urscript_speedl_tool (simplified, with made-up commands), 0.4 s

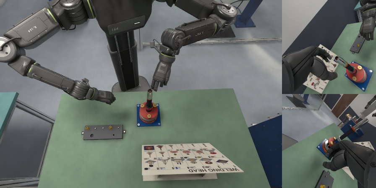R -202 733 343, 0 100 1, 99 0 12, 14, tips 13 26 104, 20 53 105, 5 52 105, -9 34 55, -18 33 50. L 60 550 341, -1 100 0, 38 1 92, 42, tips 12 -12 105, 20 -67 105, 5 -66 105, -8 -34 56, -18 -33 50. Base. Camera 936, -2 89 46, 100 2 0

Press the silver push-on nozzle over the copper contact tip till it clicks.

right: speedl(in_tool([0.002, 0.003, -0.001, 0.00, 0.00, 0.00]), a=5)
right: rq_move(211)
right: set_thumb([0.000, 0.000, 0.000])
right: set_index([0.000, 0.000, 0.000])
right: set_middle([0.000, 0.000, 0.000])
right: set_ring([0.000, 0.000, 0.000])
right: set_little([0.000, 0.000, 0.000])
left: speedl(in_tool([-0.080, 0.129, 0.003, 0.00, 0.00, 0.00]), a=5)
left: rq_move(121)
left: set_thumb([0.000, 0.000, 0.000])
left: set_index([0.000, 0.000, 0.000])
left: set_middle([0.000, 0.000, 0.000])
left: set_ring([0.000, 0.000, 0.000])
left: set_little([0.000, 0.000, 0.000])
set_base([0.000, 0.000, 0.000])
